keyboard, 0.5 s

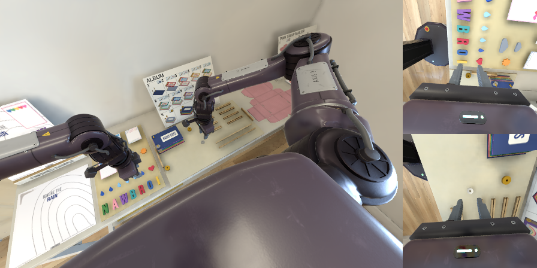R 12 601 372, 0 100 0, -50 0 87, 34. L -264 551 163, 0 100 0, -50 0 87, 34. Base. Head -31 58. Camera 701, 0 85 53, 100 0 0

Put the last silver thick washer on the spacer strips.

R> a2 f22 s1
